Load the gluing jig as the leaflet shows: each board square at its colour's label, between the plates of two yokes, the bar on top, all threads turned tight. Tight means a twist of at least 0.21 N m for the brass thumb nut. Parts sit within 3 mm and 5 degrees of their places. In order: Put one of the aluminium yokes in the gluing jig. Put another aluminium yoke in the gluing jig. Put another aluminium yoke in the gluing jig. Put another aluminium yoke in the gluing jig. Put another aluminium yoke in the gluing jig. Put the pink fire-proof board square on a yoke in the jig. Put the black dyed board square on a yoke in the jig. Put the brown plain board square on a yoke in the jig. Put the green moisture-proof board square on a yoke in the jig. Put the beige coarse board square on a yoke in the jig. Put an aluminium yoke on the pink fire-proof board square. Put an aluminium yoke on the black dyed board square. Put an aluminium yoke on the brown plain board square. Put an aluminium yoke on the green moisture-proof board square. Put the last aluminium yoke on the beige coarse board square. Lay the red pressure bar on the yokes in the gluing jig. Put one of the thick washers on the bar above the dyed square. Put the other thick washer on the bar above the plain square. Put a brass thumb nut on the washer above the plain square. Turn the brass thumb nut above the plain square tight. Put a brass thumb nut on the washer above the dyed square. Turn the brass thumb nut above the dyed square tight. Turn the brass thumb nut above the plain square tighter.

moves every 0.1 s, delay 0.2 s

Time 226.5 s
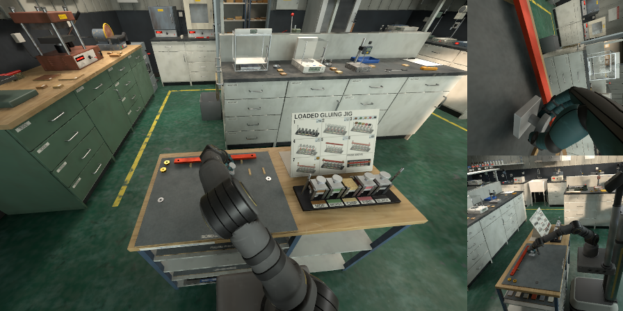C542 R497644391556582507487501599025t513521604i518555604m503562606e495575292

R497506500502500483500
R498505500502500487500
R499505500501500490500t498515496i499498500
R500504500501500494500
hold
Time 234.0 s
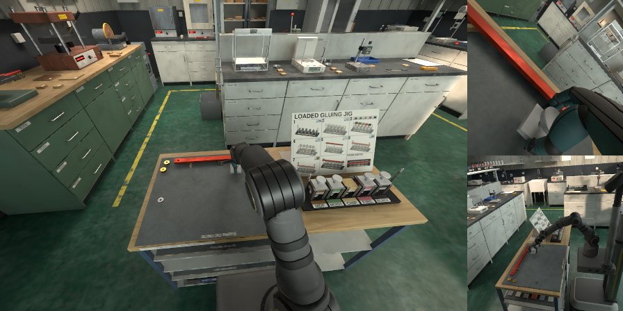C542 R510642390500600501495499600045t513511604i517568605m503569605e523559295

R563473485
R563475485499499500500
R564476485
R564477485
R565478485
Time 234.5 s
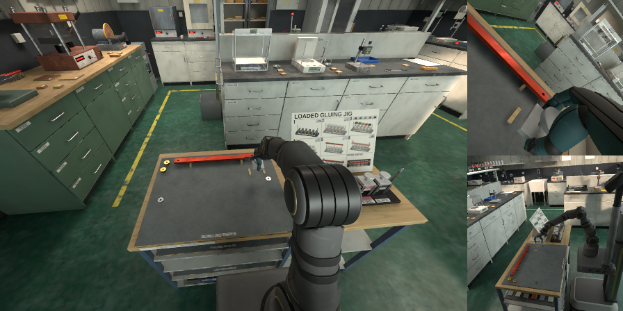C542 R535632384500600500494500600045t513511604i517568605m503569605e536553286

R564479485500499500500
R565480485
R565482485
R566483485500499500500
R566485485
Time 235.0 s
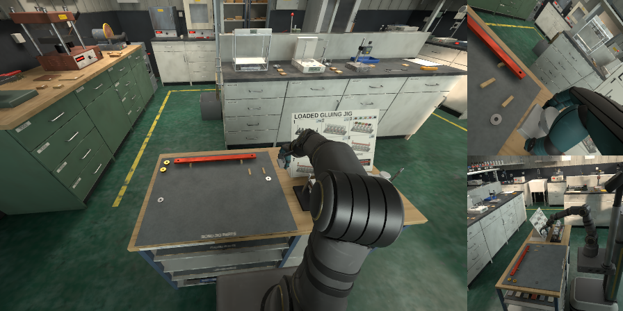C542 R559624378500600500493500600045t513511604i517568605m503569605e542552281

R567487484
R567490484
R567493484500499500500
R567496484
R567502485
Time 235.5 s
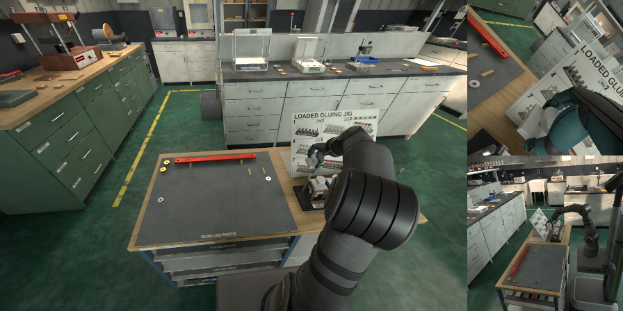C542 R586618372500600501492499600045t513511604i517568605m503569605e549554284

R566509485
R560520486
R551532488500499499500
R537538491
R522537495e516514512
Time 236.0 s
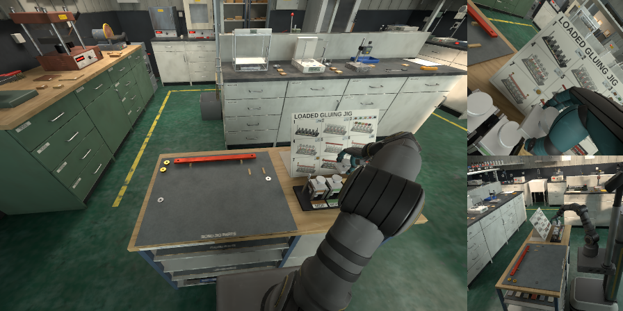C541 R612621365499600500491500600045t513511604i517568605m503569605e560560291

R510528497
hold
hold
hold
hold
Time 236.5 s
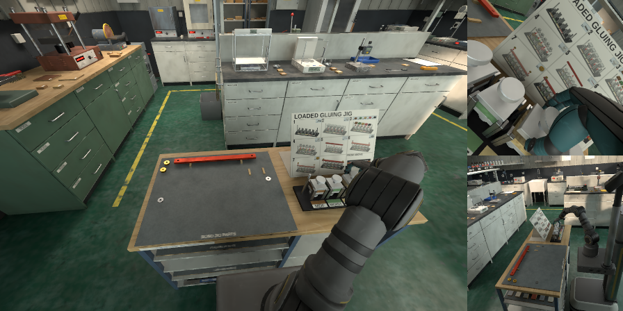C541 R620633363500600501490500600045t513511604i517568605m503569605e564564294

hold
hold
R499500501
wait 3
R499501500499500501500
R500503500
R500505500499500502500
R500506500499500501500
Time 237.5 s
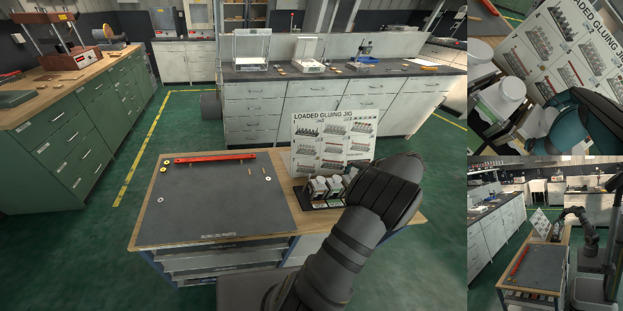C541 R619634364500600500490500600045t513511604i517568605m503569605e564564294

R500506500
R499506500
Rt500517497m500494499
R499503500
hold
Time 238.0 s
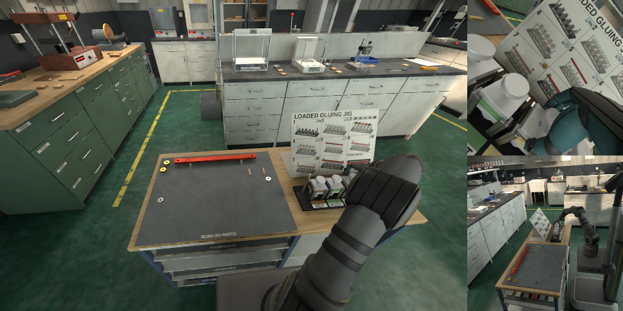C541 R619636363499600499490501600045t513511604i517568605m503569605e565565295

hold
Rt500509500i500494500m500497500
Rt501500500i500499500m500499500
Rt500499500i500501500m500501500
Rt500499500i500502500m500502500
Rt500499500i500502500m500503500
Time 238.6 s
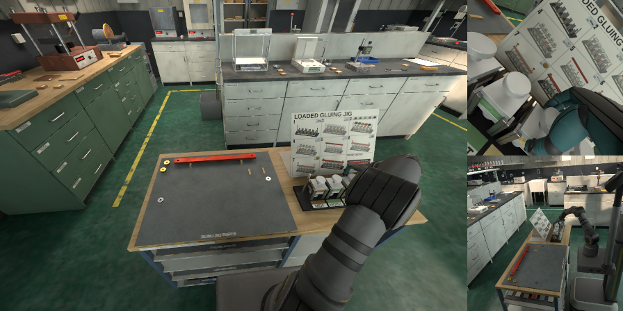C541 R619637363499600499490501600048t512509604i517570605m503570605e565565295

R500500501t500498500i500503500m500503500
Rt500496500i500504500m500503500
Ri500502500
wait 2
R500494500
R500483500m501500500
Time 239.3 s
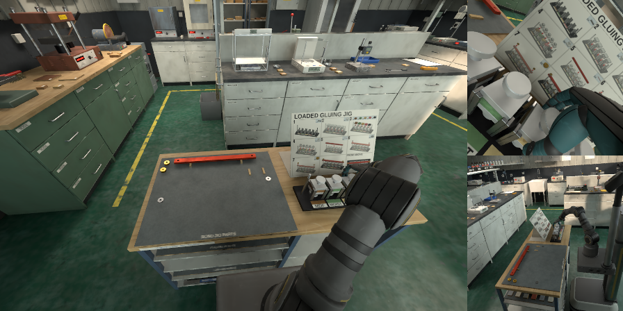C541 R619637364499600499490501600056t512505604i517573605m503574605e565565295

R496469501
R489456503
R475453505
R458459507
R442471508
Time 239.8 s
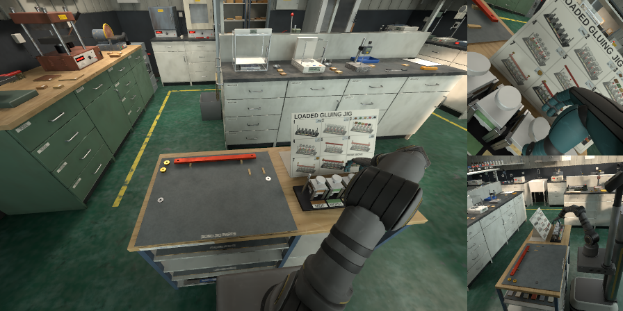C541 R616625364499600499490501600056t512505604i517573605m504574605e562561292

R433480507
R429487506
R429491505
R428495505500500500500
R428497505
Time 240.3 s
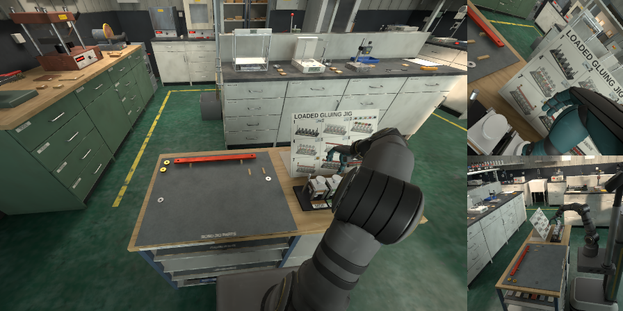C542 R591616367499600499490501600056t512505604i517573605m504574605e548553282

R428498506
R429500508
R430501511
R430502514
R430503518
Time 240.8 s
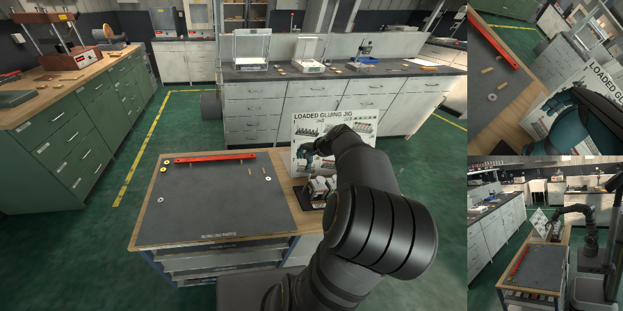C542 R562616370499600499491501600056t512505604i517573605m504574605e541550273

R431505521
R433506525
R435507528
R436508531
R437509534
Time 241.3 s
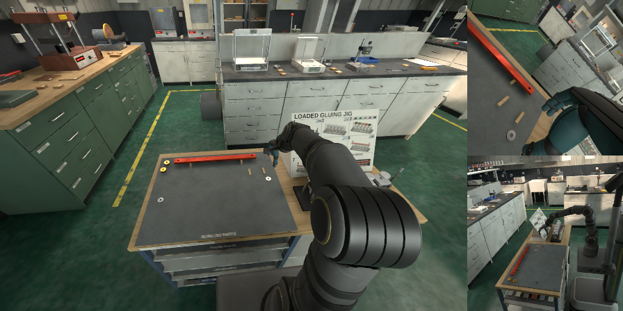C542 R534618378500600499490501600056t512505604i517573605m504574605e537551277

R439511536501500500500
R440512538
R442514539
R442515540
R443517540
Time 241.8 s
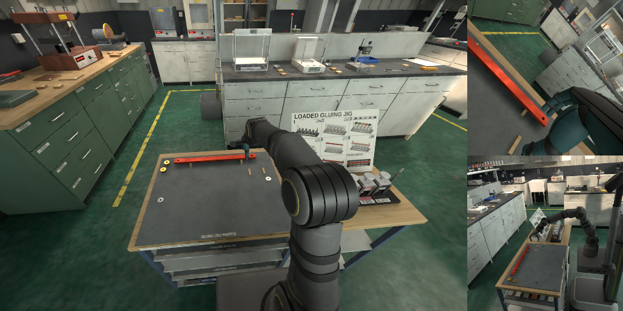C542 R509622393500600499490501600056t512505604i517573605m504574605e530557293

R443520539
R445524536
R448529533
R457531526
R469531517
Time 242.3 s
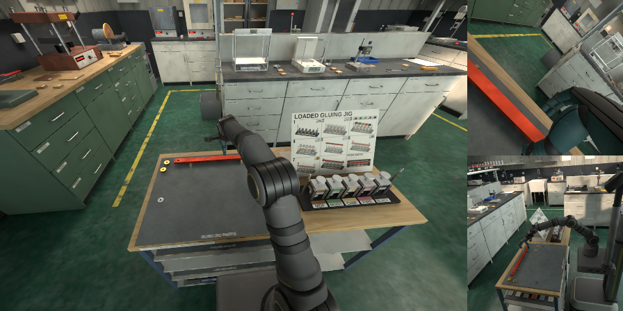C542 R485631408500600499490501600056t512505604i517573605m504574605e518573310

R483524509
R493514504
hold
hold
R501500500
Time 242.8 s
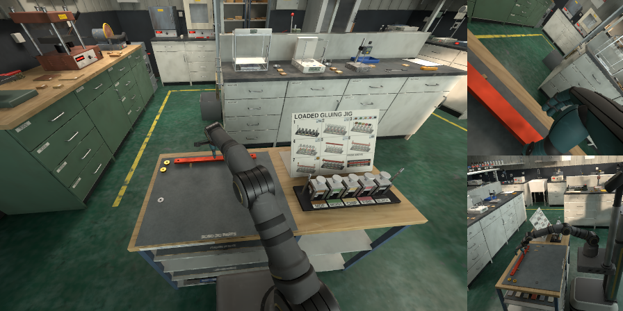C542 R477640413500600500490500600056t512505604i517573605m504574605e513584315

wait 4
R502499500
hold
hold
hold
R501508500t500503500i500497500m500497500
R501516500t500505500i500495500m500495500
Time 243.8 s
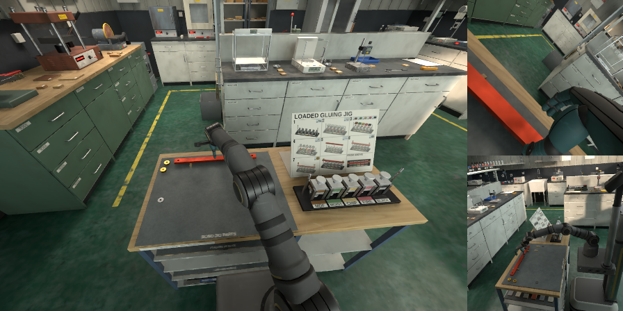C542 R477640413500600500490500600056t512505604i517573605m504574605e513584315

R501522500
R500523500t500505500i501495500m500495500
R500519500t500505500m500496500
R501516499i500497500m500498500
R501510500t501516498i500490499m500495499
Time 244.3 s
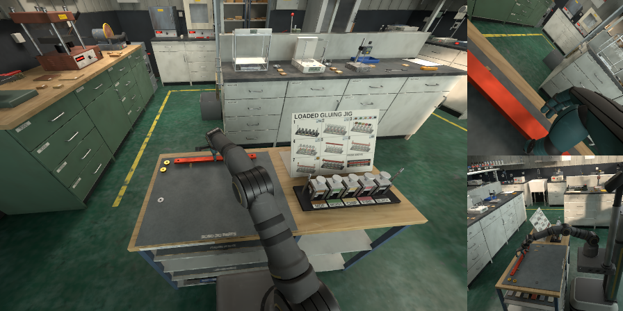C542 R477647413500600500490500600044t513511604i518567605m504567605e513586316

Rt500503500i500498500m500498500
Rt500498500i500501500m499500500
Rm500502500
Ri500503500
hold
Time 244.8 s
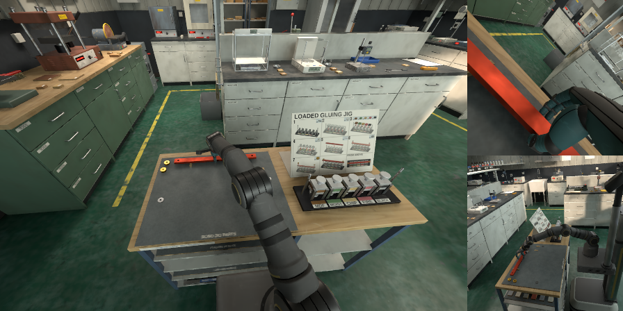C542 R477650413500600500490500600037t513515604i518564605m503565605e512586316

Rt502511500i500489500m500489500
Ri500489500
Rt501510500i500490500m500489500
Rt501507500i500494500m500494500
Rt501511499i500490499m500491499
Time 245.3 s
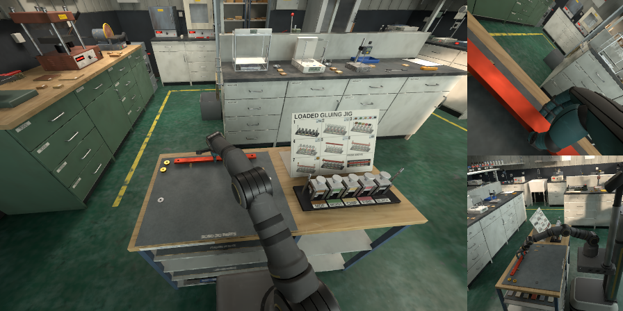C542 R477650413500600500490500600024t514520605i518557606m504557606e512586316

Rt501512499i499487498m500488498
Rm500488497
Rt501513498
Rt501515497i500491497m500492497
hold
hold
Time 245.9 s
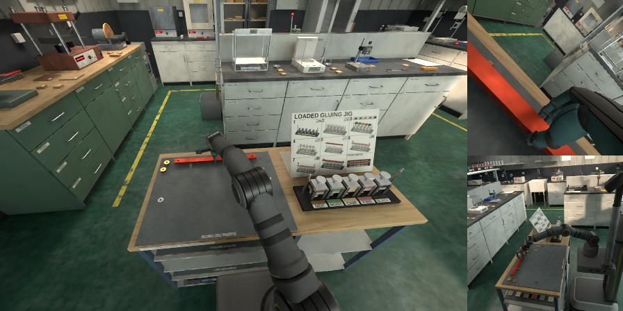C542 R477650413500600500490500600023t514518606i518554606m503554607e512586316

R501497499
R501493499
R500486500
R500480500
R500476500
R501476500
R501482500
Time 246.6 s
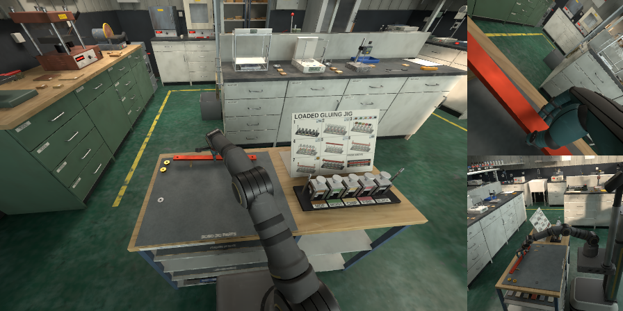C542 R477644412500600500490500600023t514518606i518554606m503554607e513585315

R501489500
hold
hold
hold
R502487500
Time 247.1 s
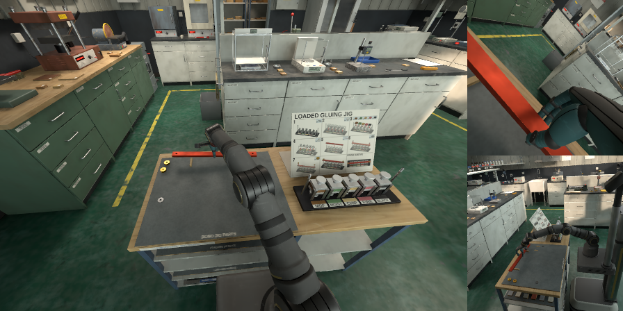C542 R477641412500600500490500600023t514518606i518554606m503554607e513584315

R504474499
R509456497
R517446493
R527441488500499499500
R537442484
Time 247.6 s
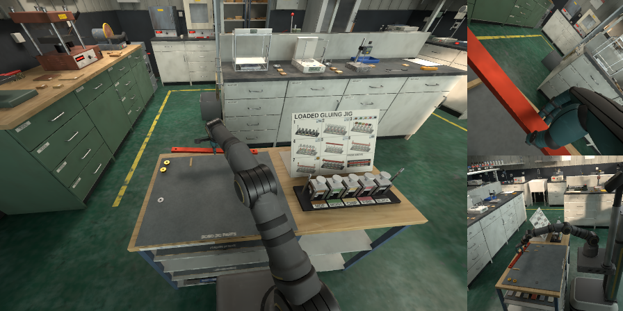C542 R479631412500600500490500600023t514518606i518554606m503554607e515580313

R545448479
R552455476499500499500
R556463472
R559469470
R562475469499500499500
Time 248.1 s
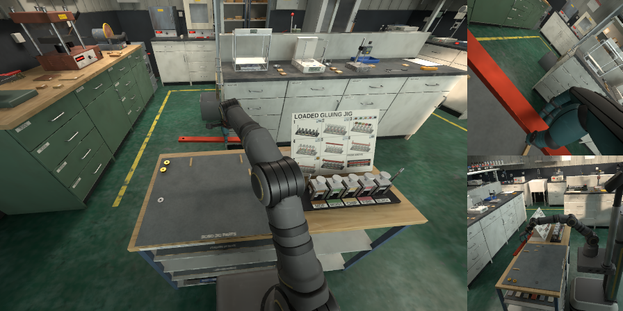C542 R497610404501600500490500599023t514518606i518554606m503553607e525565303

R563480469
R565484469498499499500
R565487470
R566490471
R566492472499500499500
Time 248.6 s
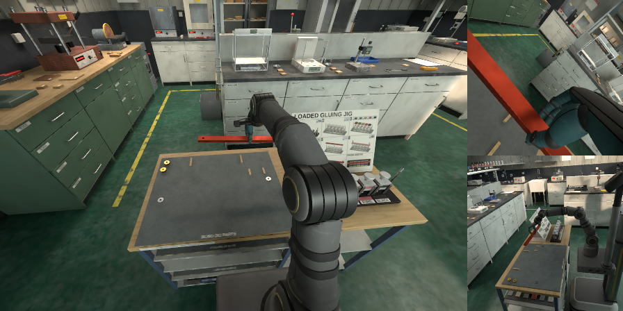C542 R522603391502600499489501599023t515518606i518554606m503553607e535554288

R567495473
R568496475499500498500
R569498478
R569500480
R570502481499500499500
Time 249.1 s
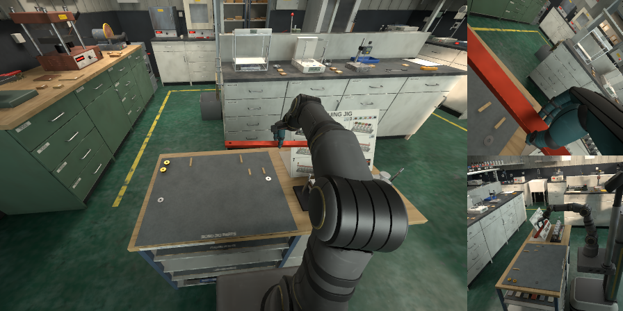C542 R550601380503600498489502599023t515518606i518554606m503553607e540551279

R570503483499500499500
R570504484
R570506486499499499500
R571508486
R570509487499500499500
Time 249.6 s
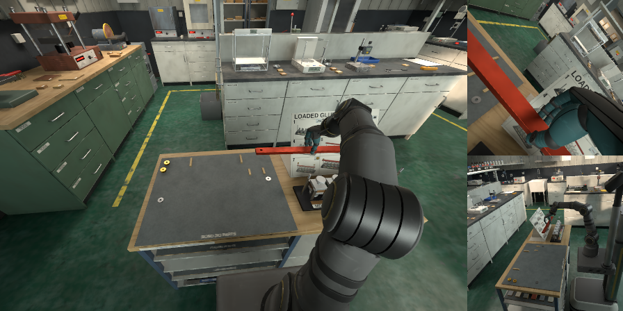C542 R578602373504600497488503599023t515518606i518554606m503553607e545552280

R570510487499500499500
R569512487
R567515486
R562518486500500499500
R547520488
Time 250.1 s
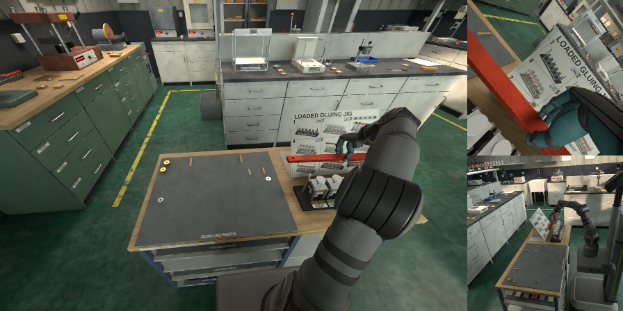C542 R610608367505600496487505599023t515518606i518554606m503553607e556558288

R531520492
R515514496
hold
hold
hold
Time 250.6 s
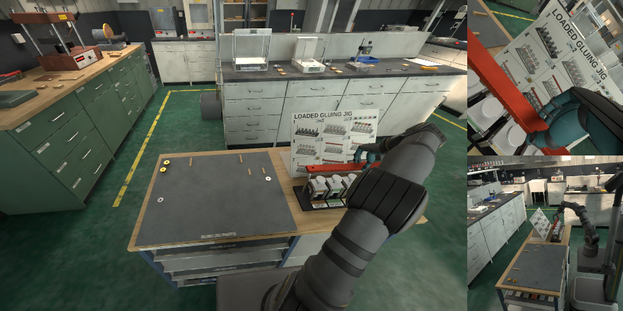C541 R620614364505600496487505599023t515518606i518554606m503553607e563561291

hold
hold
hold
R498499500
hold
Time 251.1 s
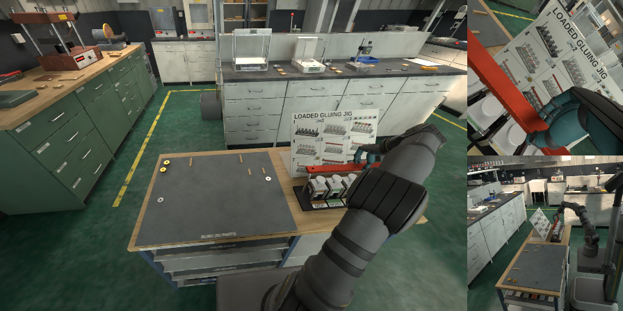C541 R620614364505600496488505599023t515518606i518554606m503553607e563561291

hold
hold
hold
R499501501
R499504501499499499500
R499507501
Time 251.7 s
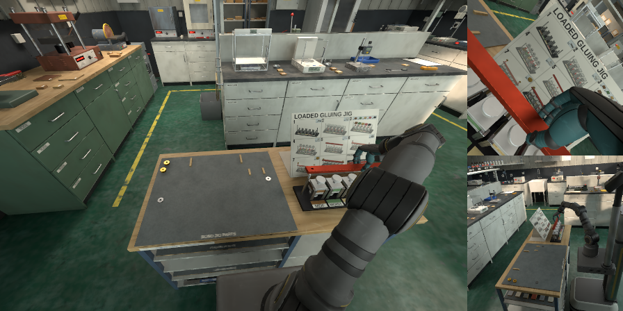C541 R619614364505600496488505599023t515518606i518554606m503553607e562561291

R499508500499499498500
R500506500
R500504500500499499500
hold
R499501500500500500500
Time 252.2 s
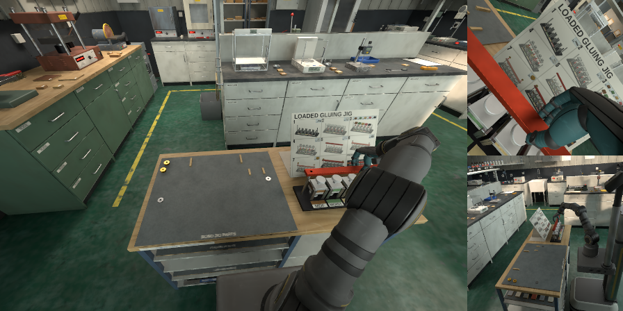C541 R619617365507600495487506599023t515518606i518554606m503553607e562561292

R499501500
R499501500500500500500
R500501500
R500501500500500500500
hold
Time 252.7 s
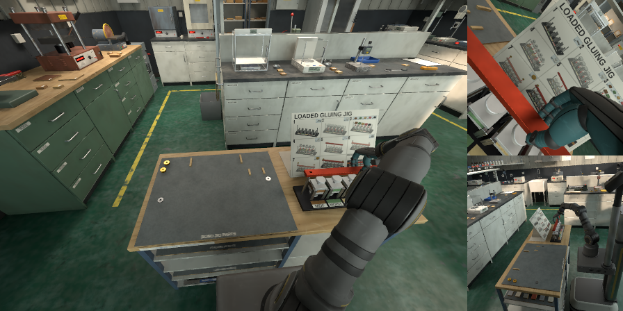C541 R619618365507600495486506599023t515518606i518554606m503553607e562561292

R500501501500500500500
hold
R500501500
hold
hold
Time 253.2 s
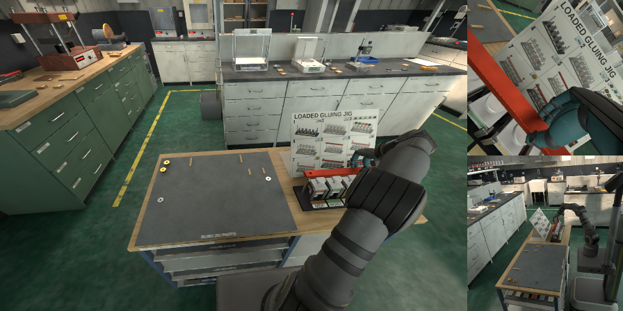C541 R619619365507600495486506599023t515518606i518554606m503553607e563562292

hold
hold
R499501500
R499504500
R499507500
R500507500
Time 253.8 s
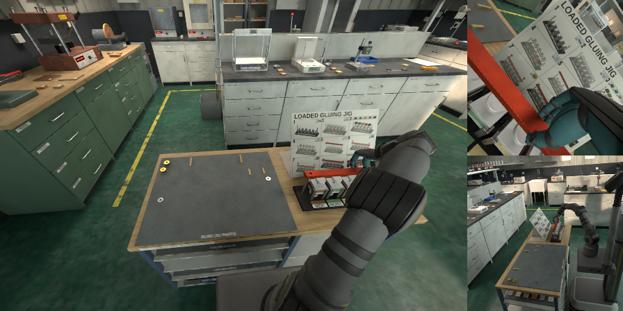C541 R619620365507600495486506599023t515518606i518554606m503553607e563562292

R500505501
R500503501
hold
R499500500
R499500499
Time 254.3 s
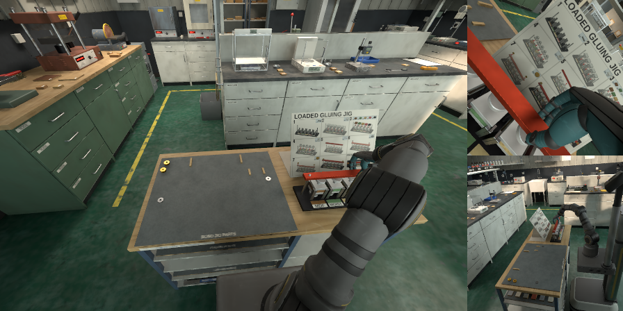C541 R619623365507600495486506599023t515518606i518554606m503553607e563562292

R500500499
hold
R501500501
R500500501
R499500501
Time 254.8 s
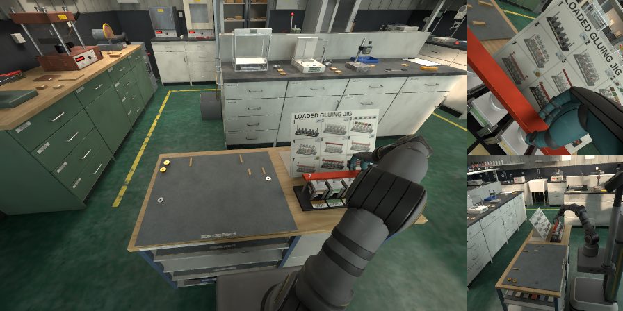C541 R619623364507600495486506599023t515518606i518554606m503553607e563562292

R499500500
hold
R500500500
hold
hold
hold
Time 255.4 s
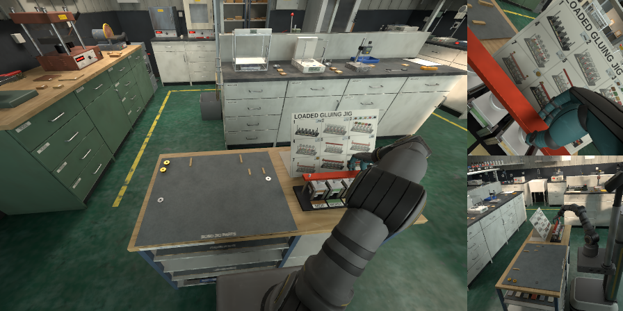C541 R619624365507600495486506599023t515518606i518554606m503553607e563562292

R500503500
R500506500
R500506500
hold
R499500500
hold
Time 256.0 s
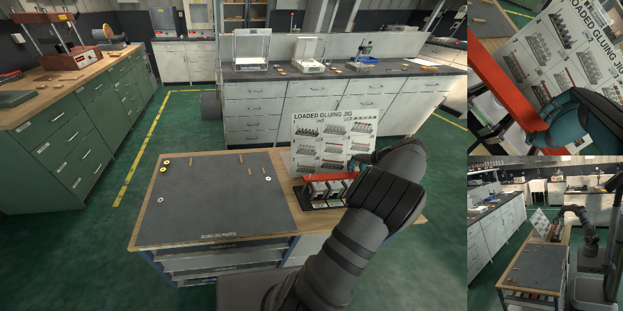C541 R619626365507600495486506599023t515518606i518554606m503553607e563562292

hold
R499501500t500512498i500494498m500495498
Rt500504499i500498499m500498499
Rt500499500i500501500m500501500
R500500500t500499500i500501500m500501500
Rt500498500i500502500m500502500
Rt500498500i500503500m500503500
Rt500496499i500505499m500506499
Rt499495499i500509500m500510499
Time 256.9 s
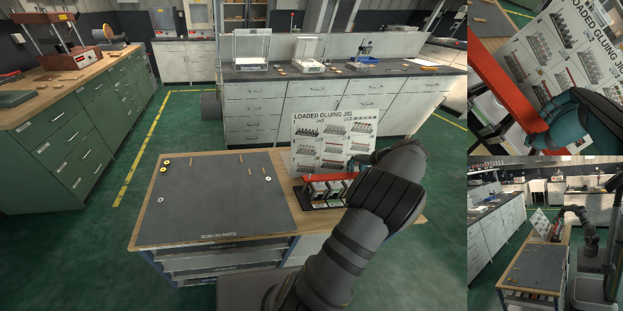C541 R619626365507600495486506599028t515515606i518556606m503556607e563562292

Rt499499499i499507500m501507499
Rt499501499i499504500
Rt499503499
hold
R500499500
R500494500
R500488500
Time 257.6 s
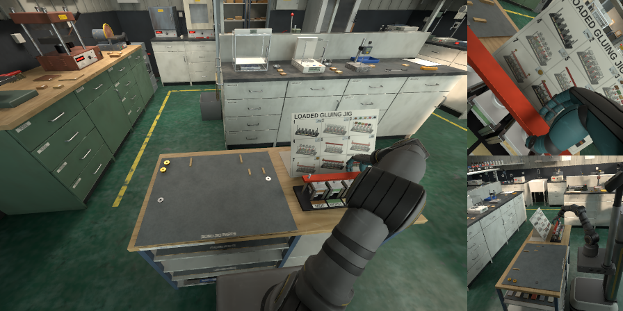C541 R619626365507600495486506599037t513515605i517564606m504564606e563562292

R500483500
R500483501
R500487501
hold
hold
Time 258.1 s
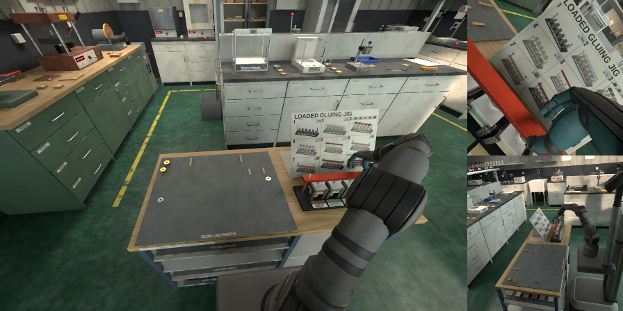C541 R619621365507600495486506599037t513515604i517564606m504564606e563562292

hold
R499500500
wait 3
Ri500501500m500499499
Rt499494501i499507501m500491496
Rt499485501i497516501m500479483
Rt500479499i496519499m501474466
Rt500480498i496518497m502482466
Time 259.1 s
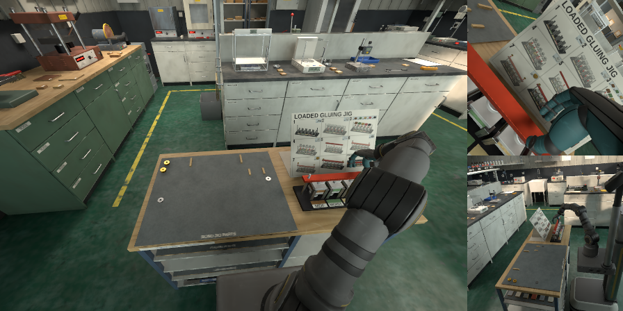C541 R619620365507600495486506599039t513512605i517568606m504559603e563562292

hold
Rm500500489
Rm500500494
hold
R495497500t500508501i500495502
